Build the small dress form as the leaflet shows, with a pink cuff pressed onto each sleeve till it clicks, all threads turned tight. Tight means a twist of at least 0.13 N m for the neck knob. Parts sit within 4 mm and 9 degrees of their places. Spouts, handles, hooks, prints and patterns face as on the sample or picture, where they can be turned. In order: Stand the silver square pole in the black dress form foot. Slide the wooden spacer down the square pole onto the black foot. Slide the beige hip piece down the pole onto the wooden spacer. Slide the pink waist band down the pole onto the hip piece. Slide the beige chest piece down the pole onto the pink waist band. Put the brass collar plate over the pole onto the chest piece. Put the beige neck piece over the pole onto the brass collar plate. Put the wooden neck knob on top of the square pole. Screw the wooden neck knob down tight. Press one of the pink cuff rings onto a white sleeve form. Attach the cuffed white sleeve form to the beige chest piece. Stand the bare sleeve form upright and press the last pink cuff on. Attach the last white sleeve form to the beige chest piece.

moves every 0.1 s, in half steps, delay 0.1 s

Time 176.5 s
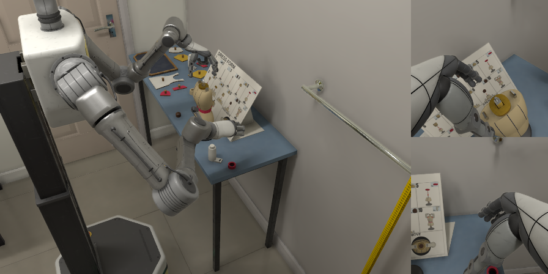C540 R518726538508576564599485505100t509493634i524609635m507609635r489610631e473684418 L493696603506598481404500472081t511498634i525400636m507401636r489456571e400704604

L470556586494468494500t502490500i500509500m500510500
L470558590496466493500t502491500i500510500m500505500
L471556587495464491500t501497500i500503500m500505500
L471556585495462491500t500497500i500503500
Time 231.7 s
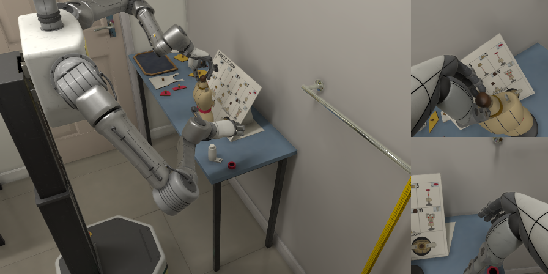C540 R518726539508576565599485505100t509493634i524609635m507609635r489610631e474684418 L494694593501600498417500444029t515472634i525427635m507427635r489456571e416628651

L495498496504428502500e563516449
L496498498504450502500e546494463
L497496499503472501500e531478477
L496498500503486501500
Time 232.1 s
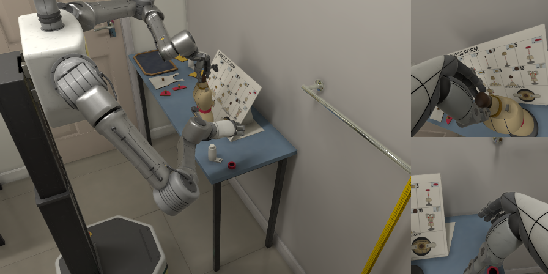C540 R518726539508576565599485505100t509493634i524609635m507609635r489610631e474684418 L495694593501600499452500413029t515472634i525427635m507427635r489456571e428631642

hold
hold
hold
Lt500497500i500502500m500503500
Lt501496500i500504500m500505500
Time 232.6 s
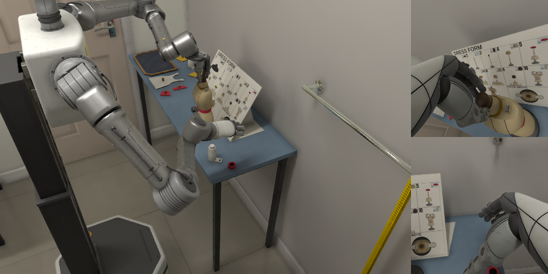C540 R518726539508576565599485505100t509493634i524609635m507609635r489610631e474684418 L494694593500600500455500411028t515472634i525427635m507427635r489456571e430629640

L498498501t501496500m500505500
Lt500499500i500501500m500505500
Lt500501500i500499500m500505500
Lt501491498i499504499m500504498r500500499
Lt502481495i499508498m499506497r500500497
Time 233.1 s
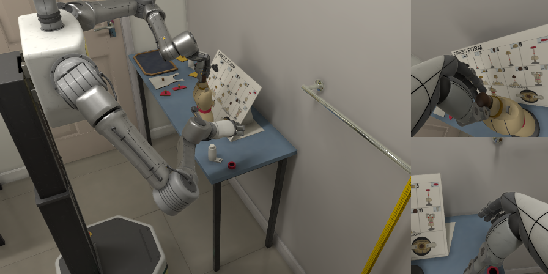C540 R518726539508576565599485505100t509493634i524609635m507609635r489610631e474684418 L495694593500600500455500411022t515470634i525430635m507433636r489456571e430629640

Lt502484495i499506498m499505497
L497498499500502500500t501484495i499507498m500507497r500500497
L497498499500508500500t501484495i499509498r500500497
L497498499500520500500t501483495m500508497r500500497
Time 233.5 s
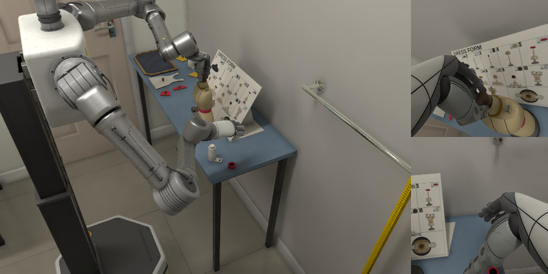C540 R518726539508576565599485505100t509493634i524609635m507609635r489610631e474684418 L495694593500600500454500411020t516467634i525430635m507433635r489456567e430629640

L496498500500538500500t501483495r500499497
L497498502498560501500t501482494m499508496r500499497e459478536
L497498502497582499500t501481494i498510497m499509496r500499497
L497498502497594499500t502478493i498511497m500510496r500499497e430474551
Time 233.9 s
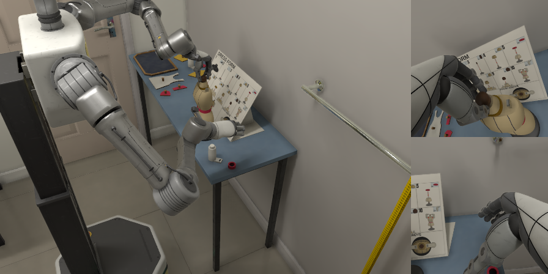C540 R518726539508576565599485505100t509493634i524609635m507609635r489610631e474684418 L495694593500600500427500432019t516467634i526430635m506434635r489455563e425627645

L495498503499600498500t502476492i498512496
L497498502499602498500t502476492r500499498e433464540
L497498502498600501500t502477492m499510495r500499499
L498500501498600501500t502477492
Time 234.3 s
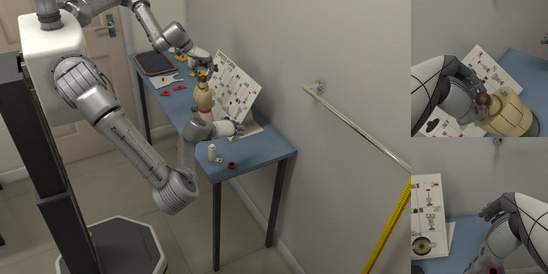C540 R517726539508576565599485505100t509493634i524609635m507609635r489610631e474684418 L494694593500600501400500497019t516467634i525430635m507434635r489454560e411621654

L498500501497598502500t502477492
L498498501496586500500t502477492m500509496e527400475
L501498502497566499500t501477492
L502498503499550498500t501477492e547414454
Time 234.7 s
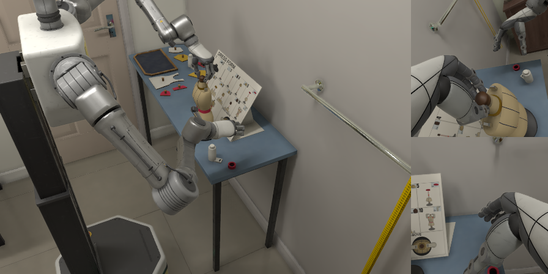C540 R517726539508576565599485505100t509493634i524609635m507609635r489610631e474684418 L494695593500600500419500559019t516467634i525430635m506434634r489454560e409605654

L502498503502542499500t501477491e531472474
L499498498502542499500t501477491e509538504
L496498498501558502500t501477492
L496498500499576503500t501477492
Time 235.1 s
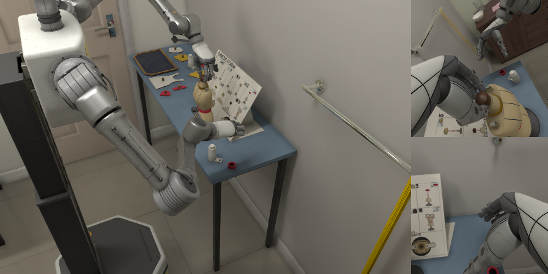C540 R518726538508576565599485505100t509493634i524609635m507609635r489610631e474684418 L495695594501600500443500582019t516467633i525430635m507434634r489454560e414598650

L496498498499588503500t501477492
L498498497500596500500t501477492e559564467
L500498496500600500500t501477492
L500498496501600502500t501477492e581534438
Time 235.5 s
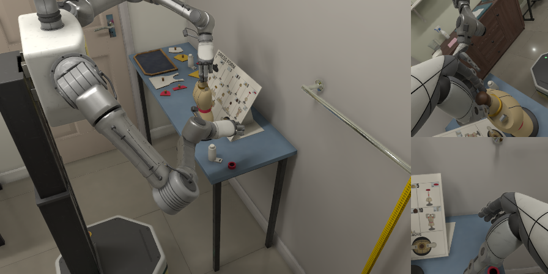C540 R518726539508576565599485505100t509493634i524609635m507609635r489610631e474684418 L495694594501600499504501600019t516467634i525430635m507434634r489454560e420614648

L498498497504602502500t501477492
L497498499503602501500t501477492e575516427
L497498499503600501500t501477492e570502426
L497498499504600500500t501477492
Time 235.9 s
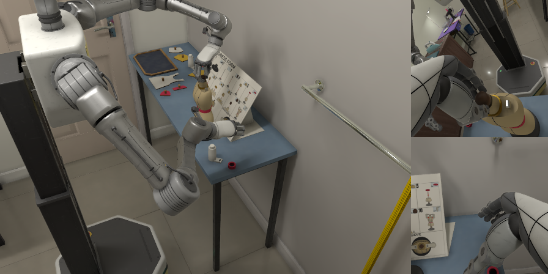C540 R518726539508576565599485505100t509493634i524609635m507609635r489610631e474684418 L495695593500600498576501565019t516467634i525430635m507434634r489454560e438620633

L497498499504602500500t500477492e552500434
L497498499504600500500t500477492e543484439
L498498501504590500500t500477492e535474449
L498496501504574500500t500477492i498513496
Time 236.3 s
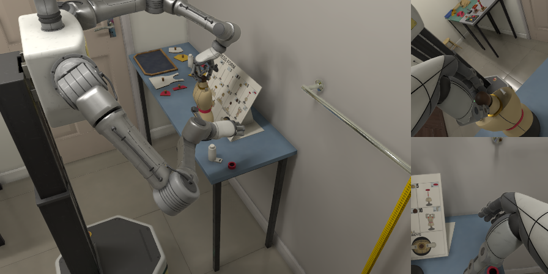C540 R518726538508576565599485505100t509493634i524609635m507609635r489610631e474684418 L495695592500600499600500501019t516467634i525430635m507434634r489454560e446617622

L497498502503550501500t500477492
L498498504502522499500t500477492e505520497
Re502500503 L498498504t500477492e498534504
L498498504502502499500t500487496i499507498m500505498e496536505
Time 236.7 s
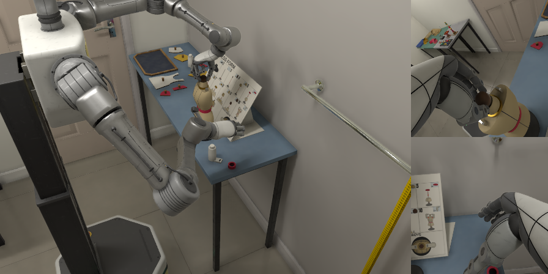C540 R518726538508576565599485505100t509493634i524609635m507609635r489610631e474684418 L495695592499600500598500478019t516467634i525430635m507434634r489454560e447617621

L497498502502506499500t500499500i500501500m500501500e502520496
Re502500503 Lt500501500i500499500m500499500
L495498499500498500500
L496498500500484500500t500500499i500499500m500499500
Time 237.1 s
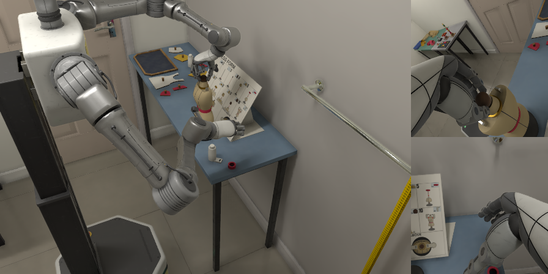C540 R518726538508576565599485505100t509493634i524609635m507609635r489610631e473683418 L495695593500600500597500476022t515469634i526429635m507433635r489454560e446621622

L499498503500466500500i500499500m500499500
L498500504500444500500t500501500i500498500m500498500e498502504
L497498502499420498500t500502500
L497498502499406498500t500501500
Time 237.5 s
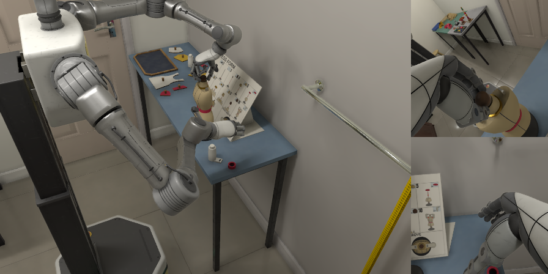C540 R518726539508576565599485505100t509493634i524609635m507609635r489610631e474684418 L495694593499600501600501507025t515470633i526427635m507430635r489454560e446622623

L496500505499400498500t500501500i500501500m500499500r500501501e467504546
L496498505500400500500
L497496502498400501500m500499500r500501502
L497494502497400499500m500498500r500501503e441492561
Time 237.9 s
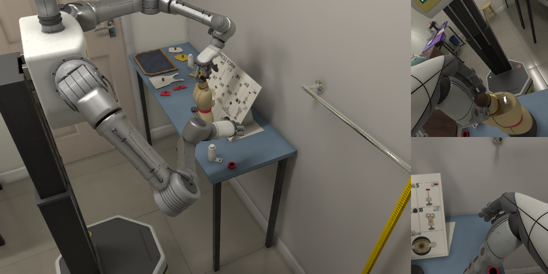C540 R518726539508576565599485505100t509493634i524609635m507609635r489610631e474685418 L495695593499600501570500571026t515471633i526428635m507429635r489454561e438622632

L495498503499398498500r500501504
Re500496504 L495498503499398498500r500501504e429478561
L494500501499400498500
L497498502498402497500r500500502e433458544
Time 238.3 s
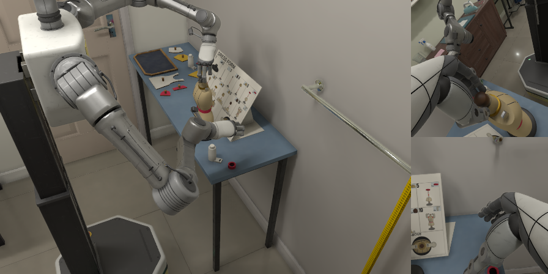C540 R517726539508576565599485505100t509493634i524609635m507609635r489610631e474684418 L495695594499600501496499600027t515471633i526428635m507427635r489456566e421617648

L497498502500406496500t500500501r500500502
L496498500501412497500
L496498498498426497500i500499500r500500502
L495498496498438497500e481474507
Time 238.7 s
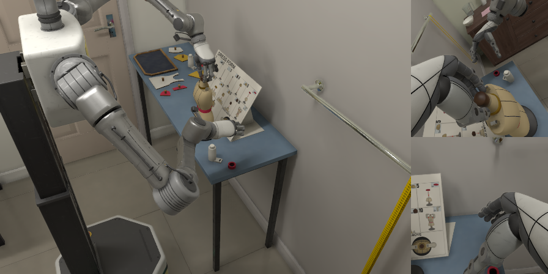C540 R518726539508576565599485505100t509493634i524609635m507609635r489610631e474684418 L495695594499600501442498582028t515471634i526428635m507427635r489456568e413607652

L492498495499442498500r500500502
L492500495499432498500
L493500497499420498500t500501500
L495498499501410497500m500499500r500501501
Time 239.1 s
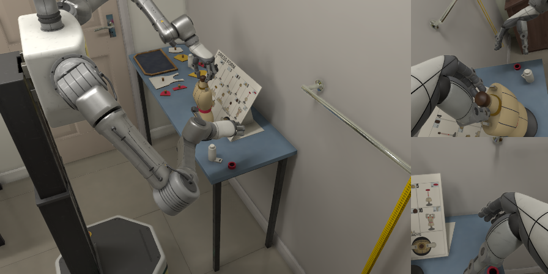C540 R518726539508576565599485505100t509493634i524609635m507609635r489610631e474684418 L495695593498600500411498546028t515471634i526427635m507427635r489456570e408609655

L496498498501404497500
L499498494501400497500
L499498494501398497500e560546464
L500498496503398498500
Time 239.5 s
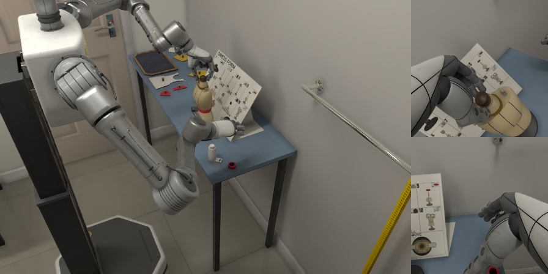C540 R517726539508576565599485505100t509493634i524609635m507609635r489610631e474684418 L494695593499600499403499478029t515472634i526427635m507427635r489457571e409625655

L498498497504400500500e579530446
L495498496503410501500
L496498498503428501500e561516450
L496498498503450501500e544496464
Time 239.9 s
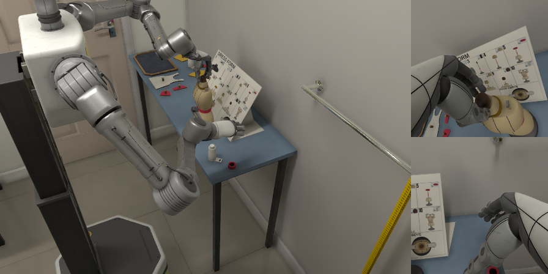C540 R518726539508576565599485505100t509493634i524609635m507609635r489610631e474684418 L495695593501600499443500418029t515472634i526427635m507426635r489457571e426633643

L496498498503472501500e531482477
L497498499503488501500
L497498499501496502500
hold
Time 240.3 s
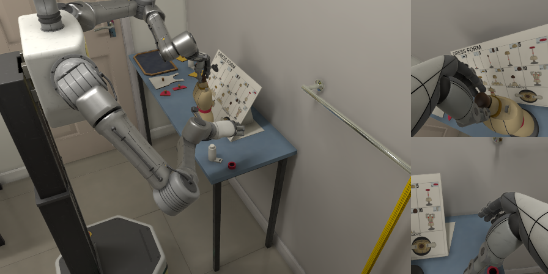C540 R518726539508576565599485505100t509493634i524609635m507609635r489610631e474684418 L495695593501600500454500411029t515472634i526427635m507426635r489457571e429630641

hold
L497498502t500497500i500501500m500501500
Lt501494500i500504500m500504500
Li500504500m500504500
Lt501495500i500505500m500504500
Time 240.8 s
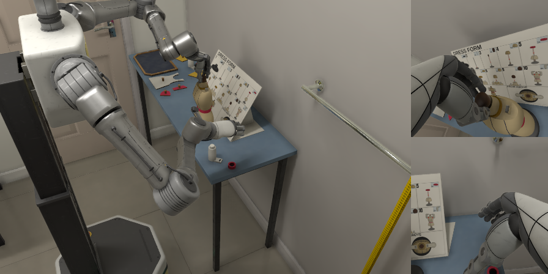C540 R518726539508576565599485505100t509493634i524609635m507609635r489610631e474684418 L495694593500600500454500411025t515470634i526428635m507428635r489457571e430630640

Lt500500499i500499500m500505500
Lt500498499i500501500m501500500
Lt501488497i499506499m500503499r500500499
Lt502479495i499510498m499506497r500500497
Lt502480494i498510497m499508496
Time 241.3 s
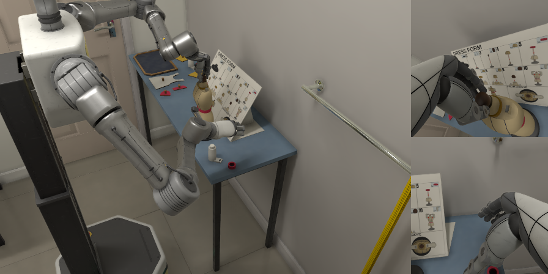C540 R518726539508576565599485505100t509493634i524609635m507609635r489610631e474684418 L495694593500600500454500411021t516468634i526430636m507431635r489457570e430630640

L496498500500504500500t502481494i498511496m500509496r500500497
L496498500500512500500t502482494m500508497r500500497
L497498502500528500500t502482494r500500497
L497498502500548500500t501482494r500499497e470480527
